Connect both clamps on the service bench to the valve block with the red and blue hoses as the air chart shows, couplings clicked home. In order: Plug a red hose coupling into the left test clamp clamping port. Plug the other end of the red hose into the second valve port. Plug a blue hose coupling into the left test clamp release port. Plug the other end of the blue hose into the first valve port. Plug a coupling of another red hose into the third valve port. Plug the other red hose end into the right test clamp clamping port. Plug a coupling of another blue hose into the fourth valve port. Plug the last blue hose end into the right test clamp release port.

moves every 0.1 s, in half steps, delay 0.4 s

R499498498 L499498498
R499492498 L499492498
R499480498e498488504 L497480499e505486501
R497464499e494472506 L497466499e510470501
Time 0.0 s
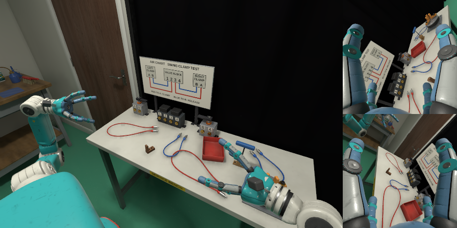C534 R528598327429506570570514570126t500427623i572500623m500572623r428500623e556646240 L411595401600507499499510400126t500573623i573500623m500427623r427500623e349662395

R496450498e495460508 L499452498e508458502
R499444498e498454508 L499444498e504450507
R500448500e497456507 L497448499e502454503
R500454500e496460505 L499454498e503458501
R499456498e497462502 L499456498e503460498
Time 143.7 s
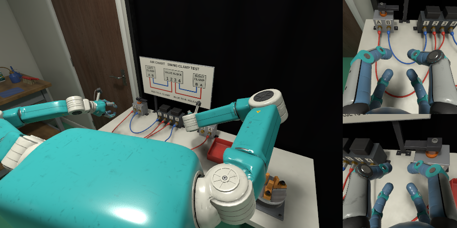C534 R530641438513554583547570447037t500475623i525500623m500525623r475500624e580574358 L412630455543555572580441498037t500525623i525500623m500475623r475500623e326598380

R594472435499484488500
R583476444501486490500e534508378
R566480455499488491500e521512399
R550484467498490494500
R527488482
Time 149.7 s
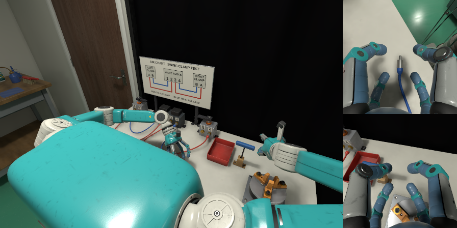C534 R592629378523555580556559443037t500475623i525500623m500525623r475500624e593569270 L506665392537570439465449421054t500534623i534500623m500466623r467500624e413626429

L498524499t500494500i495500500m500506500r506500500
L500514500t500494500i495500500m500505500r506500500
L500508500t500494500i495500500m500506500r506500500
L498506499t500494500i495500500m500505500r506500500
L498506499t500494500i495500500m500504501r506500500
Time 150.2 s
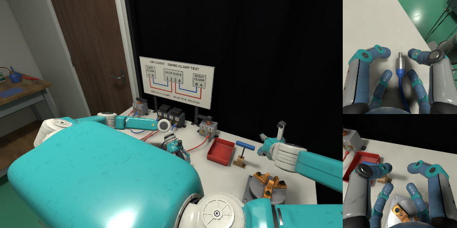C534 R592629378523555580556559443037t500475623i525500623m500525623r475500624e593569270 L506678391536569438464449422037t500524623i527500623m500473623r475500624e414632426

L498506499t500494500i495500500m500504501r503500500
Lt500494500i495500500m500498501r499500500
Lt500494500i495500500m500497500
Lt500494500i494500500m500497500
Lt500494500i494500500r499500500
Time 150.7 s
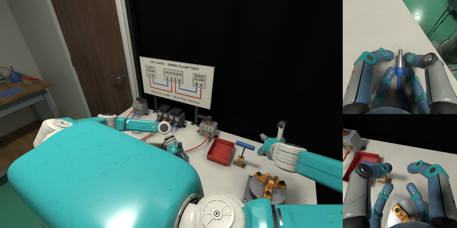C534 R592629377523555580556559443037t500475623i525500623m500525623r475500624e593569270 L507679392537569438464449422019t500515624i520500623m500482623r483500624e414633425

Lt500494500i494500500
Lt500499499i494500499
Li494500500
Li494500500
Li494500499
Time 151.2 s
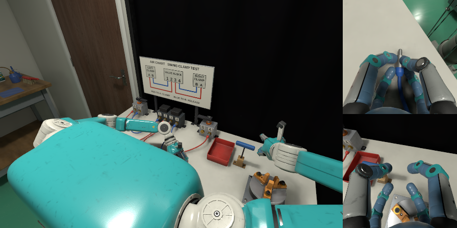C534 R592629377523555580556559443037t500475623i525500623m500525623r475500624e593569270 L507679391537569438464449422012t500507624i513500624m500482622r483500623e414633425

Lt500491495i488500492m500509496r510500495
L498502499t500477483i469500473m500529481r531500479
L498494499t500467469i459500450m500542460r543500458
L498480499t500467465i458500443m500543454r544500452
L497456500500498500500t500469468i459500445m500542455
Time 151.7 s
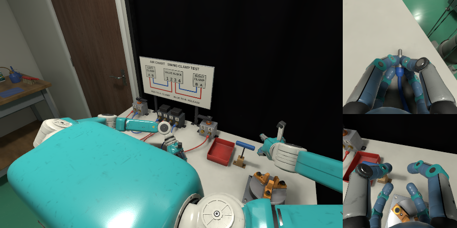C534 R592629377523555580556559443037t500475623i525500623m500525623r475500624e593569270 L507679391537569438464449422012t500508624i508500625m500482622r483500623e414633425

L499430502498492499500t500473475i461500455m500539464r540500462
L500408506497480497500t500477481i465500465m500534472r535500471
L502396510496470499500m500534473
L506398515494460498500
L507412516495452496500
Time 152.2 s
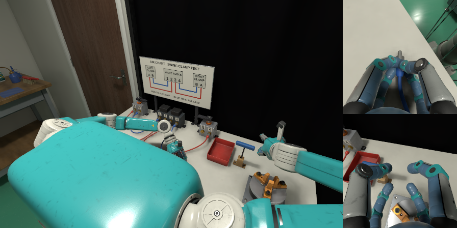C534 R592629378523555580556559443037t500475623i525500623m500525623r475500624e593569270 L507675391537569438465449422004t500502620i505500622m500485621r485500622e413631426

L509436518495450496500
L510458519494450495500
L512478523494450495500
L513490524495448496500
L513500524495448496500
